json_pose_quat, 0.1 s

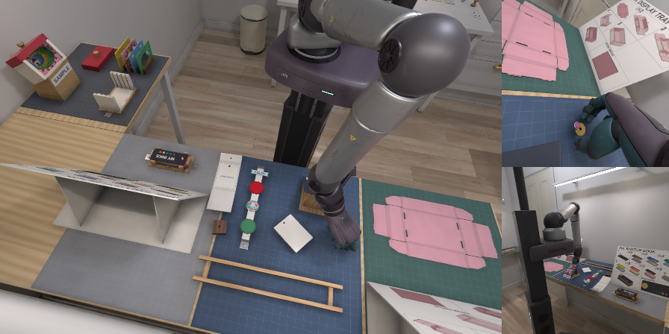R 339 284 885, 0 0 -100, 30 95 0, 30, tips 15 25 124, 24 70 125, 6 71 124, -10 41 65, -21 39 59. Base. Camera 712 165 1644, -50 -24 -83, -49 87 4
{"arm": {"position": [0.339, 0.284, 0.885], "rotation": [0.001, -0.154, -0.988, 0.002], "gripper": 0.030, "thumb": [0.015, 0.025, 0.124], "index": [0.024, 0.070, 0.125], "middle": [0.006, 0.071, 0.124], "ring": [-0.010, 0.041, 0.065], "little": [-0.021, 0.039, 0.059]}, "base": [0.000, 0.000, 0.000]}

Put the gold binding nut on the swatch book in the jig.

{"arm": {"position": [0.339, 0.284, 0.877], "gripper": 0.033, "thumb": [0.015, 0.023, 0.124], "middle": [0.006, 0.071, 0.125], "ring": [-0.010, 0.040, 0.066]}}
